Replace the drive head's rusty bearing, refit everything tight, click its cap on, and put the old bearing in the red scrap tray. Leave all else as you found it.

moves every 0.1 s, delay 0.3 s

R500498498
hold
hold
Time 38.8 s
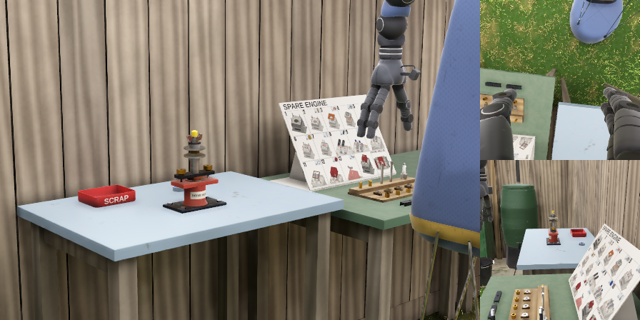C511 R598573756500600500428500431152t500408677i515590678m485590678e691428746

hold
R500499499
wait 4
R502498499t500501500i500499500m500499500
R513496503500499500500t500509500i500491500m500491500e520512505
R526493508t500512500i500488500m500488500e535516503
R538491514500498500500t500511500i500489500m500489500
R544490516500496500500t500508499i500490499m500490499
R546489517500496500500t500507500i500489500m500489500
R546489517500496500500t500506500i500489500m500489500
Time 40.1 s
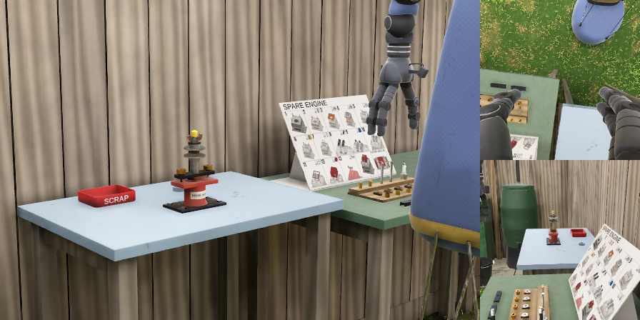C511 R606571759500600500429500430139t500418677i515580679m485580679e700431746

R547489518500495499500t500506500i500489500m500489500
R547489517500494499500t500507500i500489500m500489500
R547489518501494499500t500507500i500489500m500489500
R547489518501495499500t500508500i500489500m500489500
R547488517500495499500t500509500i500489500m500489500
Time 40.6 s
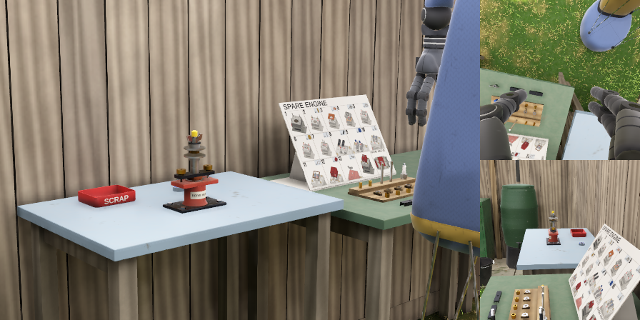C511 R631566769498600498435498424113t500429677i515564678m485564678e727438739

R547488517500494499500t500509500i500488500m500488500
R547488518500494499500t500509500i500488500m500488500e521495476
R547489518500494498500t500509500i500488500m500488500e515487475
R548488519500494498500t500509500i500488500m500488500e514490477
R548488518500494499500t500511500i500488500m500488500e514494480
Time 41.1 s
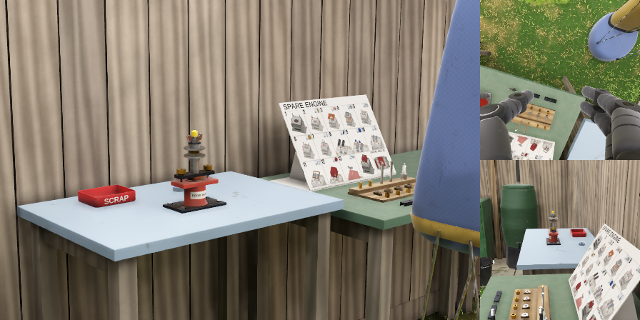C511 R657561778497600498444496417084t500441677i515547678m485547678e749446728

R549488518500494499500t500511500i500487500m500487500
R548488518500494499500t500512500i500487500m500487500
R547488518500495499500t500512500i500494500m500494500
R546488518501495499500t500513500i500494500m500494500
R547489517500495499500t500513500
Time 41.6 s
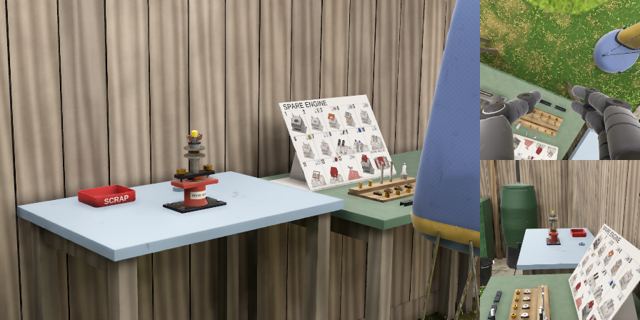C511 R683556789497600496454495411051t500456677i515529678m485529678e757441715

R547488517500495499500t500506499i500498499m500498499
R546489517500496499500t500509497i500491497m500491497
R543489516501497499500t500504500i500499500m500499500
R533492511501498499500t500509497i500494498m500494498
R520494506t500518494i500488496m500488496
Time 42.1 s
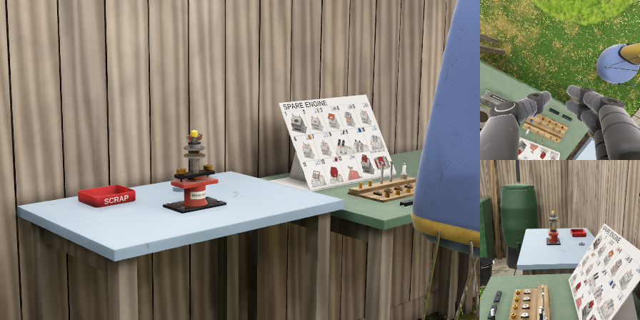C511 R708551798497600495463494407027t500472677i515522678m485522678e760437707

R510496503t500501500i500500501m500500501
R505497501t500495503i500506502m500506502
hold
R501498499500500500500
hold
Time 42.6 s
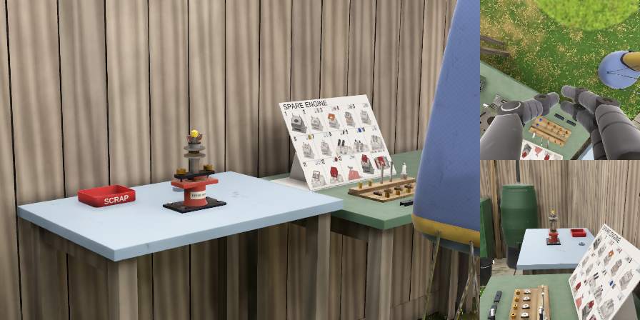C511 R721548804498600495465495406006t500485673i515513676m485513676e759434705

hold
hold
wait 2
R499497497
R499497496
hold
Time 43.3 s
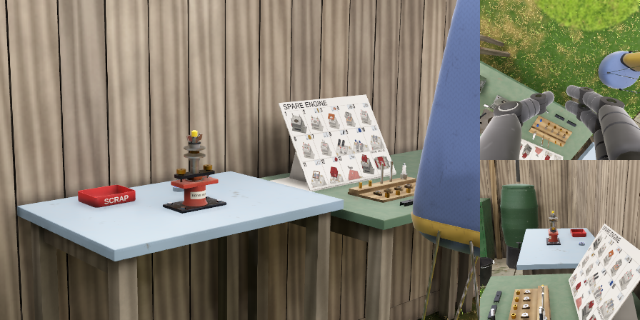C511 R722548804498600495465495406021t500478677i515521678m485521678e759434705

hold
hold
B500500501
B501500506
B501501515
B502502524
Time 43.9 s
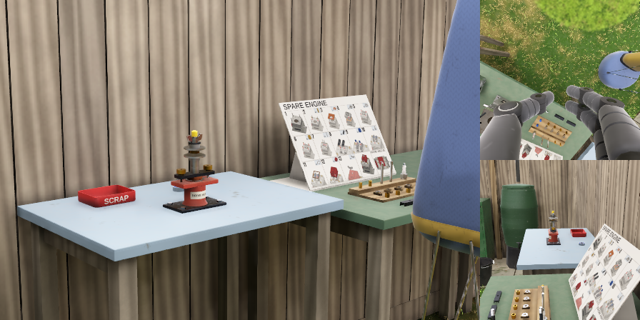C511 R721548803498600495465495406021t500478677i515521678m485521678e759434705

B503503533
B504503542
B505504551
B506504558
B506505564
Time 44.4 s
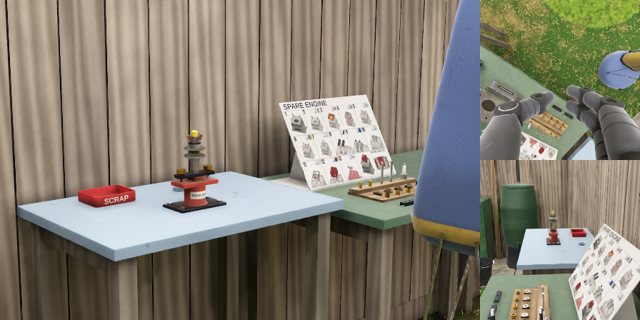C511 R702548810498600495473495404021t500478677i515521678m485521678e750434713

B507506569
B507506574
B507506577
B508506580
B508507583
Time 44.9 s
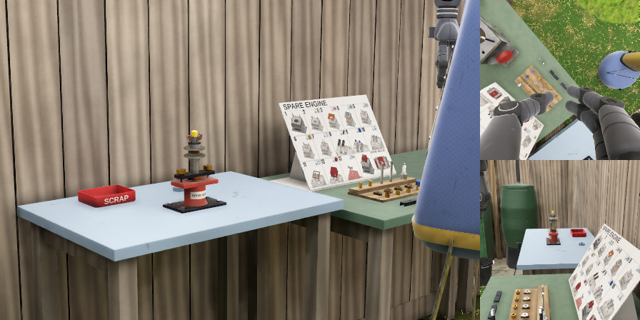C511 R643548820500600495496495400021t500478677i515521678m485521678e714434736

B508507583
B508506582
B507506579
R502498499 B507506577
B507506573
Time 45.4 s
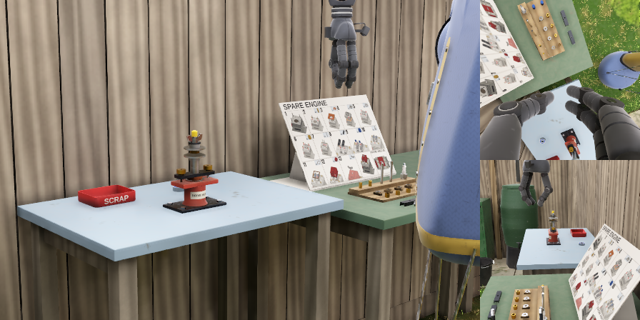C511 R567548811501600495526495404021t500478677i515521678m485521678e661434753

B506505567
B506505562
B505504554
B505504547
B504503539
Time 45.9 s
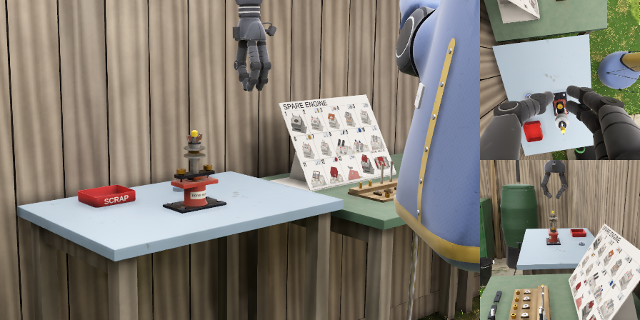C511 R504548785503600496551495414021t500478677i515521678m485521678e609433754

B503502529
B502502520
B501501511
hold
hold
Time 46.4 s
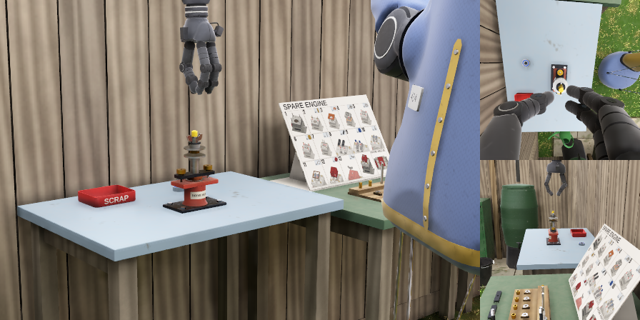C511 R473548763503600496563495423021t500478677i515521678m485521678e579433747

hold
hold
hold
R501511497
R501524496
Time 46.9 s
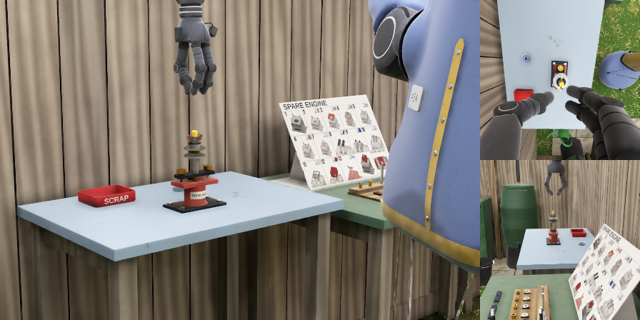C511 R471548762503600496564495424021t500478677i515521678m485521678e576434746

R501536494500499500500
R501542491
R501544491
R500538492
R501526495
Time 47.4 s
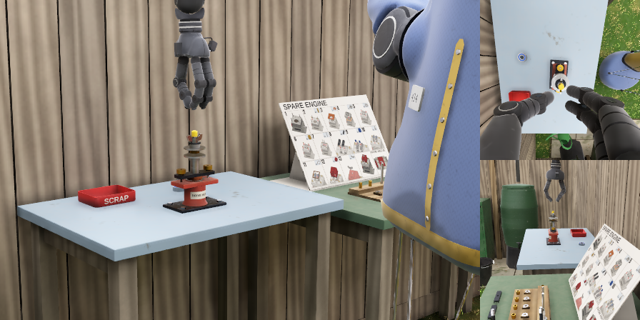C511 R471560760504600496565495424021t500478677i515521678m485521678e574439750

R502514498
R502505499
R501501499500499500500
R501500499
hold
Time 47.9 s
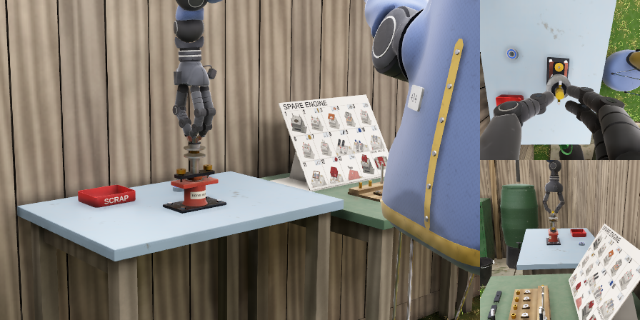C511 R471576758504600496565495424021t500478677i515521678m485521678e571448755

hold
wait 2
R500498499
Rt500504500i500496500m500496500
Rt500505500
Rt500505500i500496500m500496500
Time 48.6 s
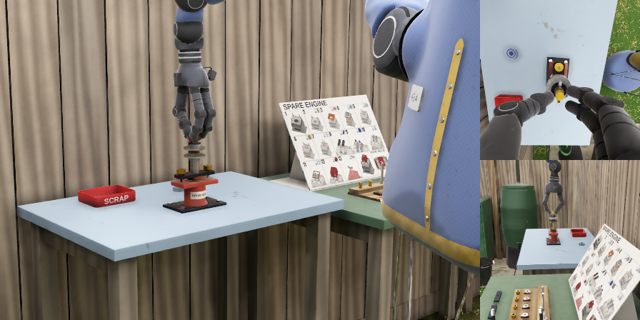C511 R471576758504600496566494425021t500478677i515521678m485521678e571448755

Rt500505500i500495500m500495500
Rt500505500
Rt500499500i500495500m500495500
Rt500499499i500501500m500495500
Ri500501500m500495500
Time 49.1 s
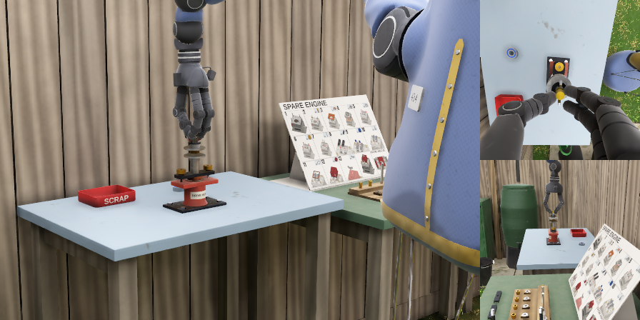C511 R471576758504600496566494425010t500483677i515516678m485516678e571448755

Ri500501500m500495500
Rt500501500i500499500m500500499
Rt500514494i500488495m500490495
Rt500527486i500478490m500480489
Rt500530483i500476488m500477488
Rt500532482i500474487m500476487
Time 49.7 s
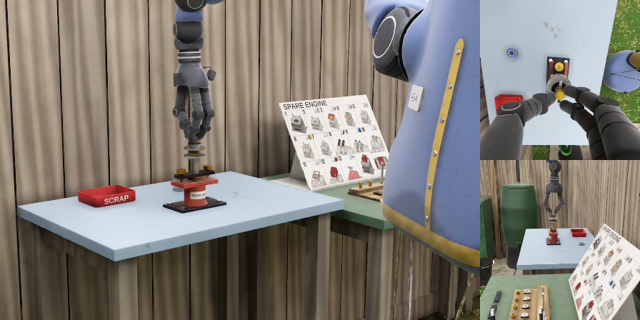C511 R471576757504600496566494425009t500482676i515516678m485510678e571448755

Rt500532481i500472486m500480489
R502497499i500471485m500486493
Rt500531482m500488494
hold
hold
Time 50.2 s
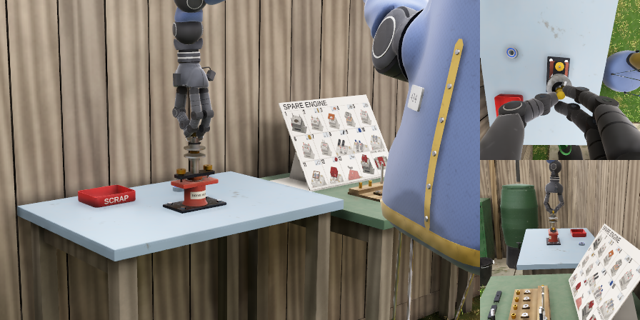C511 R470577758504600496566494425000t500487674i515514677m485501673e570449755

R502496500
R502494500i500470484m500488495
R501493501501501501500
R501492501i500468483m500488494
R501491501
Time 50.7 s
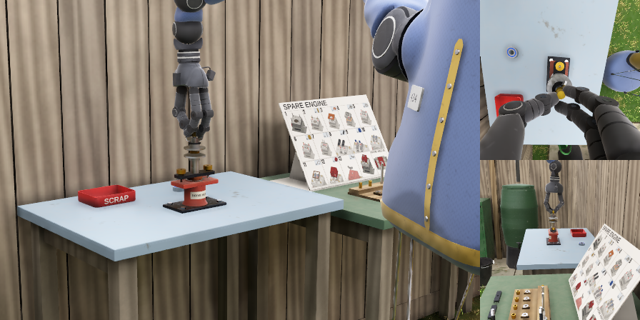C511 R470576758504600496566494425000t500488674i515514678m485501673e570448755

R501492500t500525485i500465481m500486492
R501493500t500523487m500482489
R501495499
R501495499
R501495499
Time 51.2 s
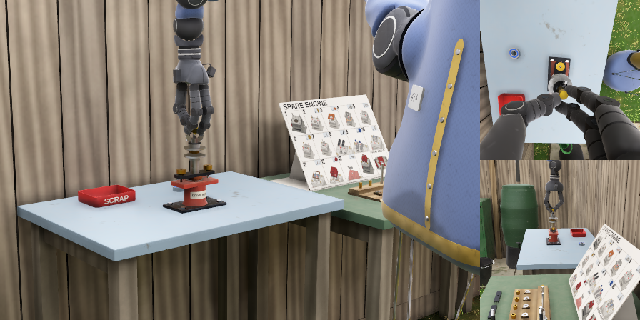C511 R470574758503600496566495425000t500492672i515517679m485500674e571447754

R502496499
hold
hold
R501498499
Ri500464479
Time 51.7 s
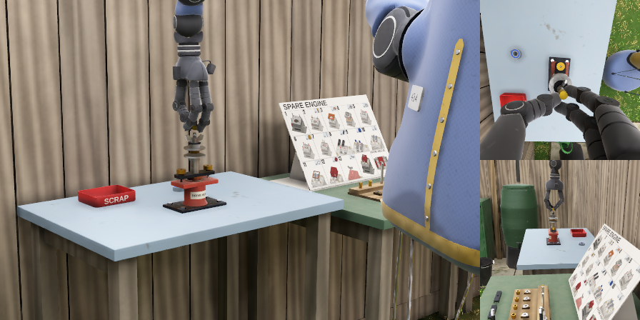C511 R470572758503600496565495425000t500491673i515517679m485499674e572446754

hold
R501498499
hold
Rt500522488
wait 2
R500491500t500518491i500469484m500489493
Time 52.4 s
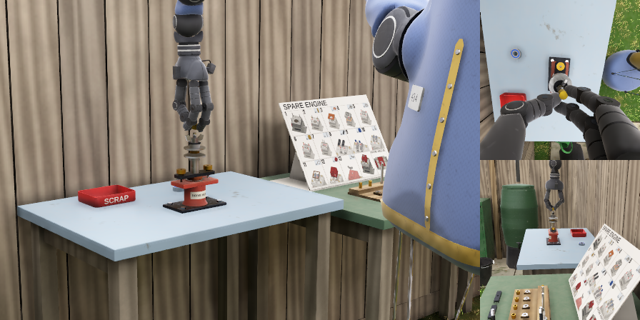C511 R470572758503600496565495425000t500491673i515517679m485499673e572446754

R499484502t500513494i500473486m500492495
R496487510t500508497i500477489m500496498
R492497519t500503500i500481491m500501500
R488511528t500499501i500487495m500505502
R485522533t500498501i500491497m500507503
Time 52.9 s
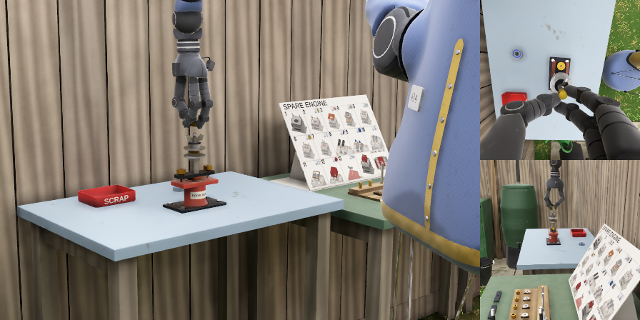C511 R470569759503600496565495425000t500490673i515517678m485499674e572445753

R485531533500501500500i500494498m500507502
R487534530i500496499m500505502
R489537525t500502499i500497499m500503501
R491540520i500498499m500502501
R495544513t500501499i500498499
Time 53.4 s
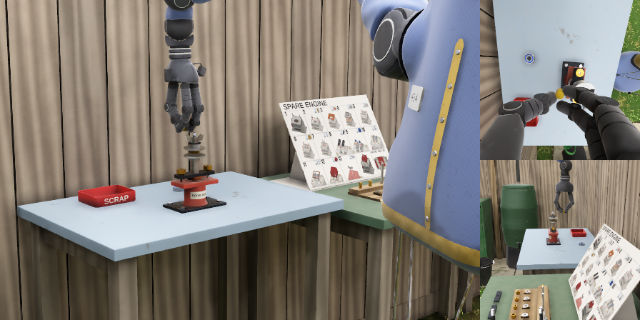C511 R463577774504600495565494424004t500483677i515514677m485505676e562452755

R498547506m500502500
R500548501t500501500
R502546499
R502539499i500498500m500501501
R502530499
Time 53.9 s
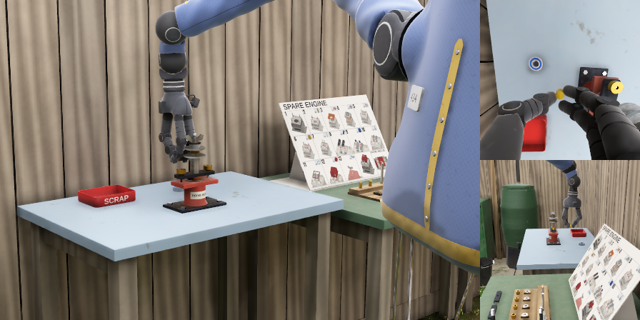C511 R458600783504600495565494424006t500483676i515515678m485508677e553467760

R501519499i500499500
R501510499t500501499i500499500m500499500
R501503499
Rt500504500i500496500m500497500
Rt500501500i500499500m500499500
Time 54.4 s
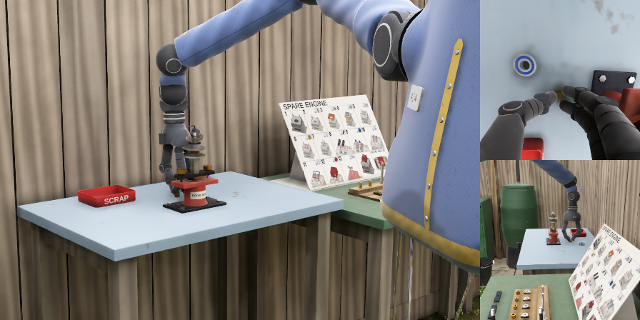C511 R458620783503600496565494424005t500484676i515513678m485510678e550480763

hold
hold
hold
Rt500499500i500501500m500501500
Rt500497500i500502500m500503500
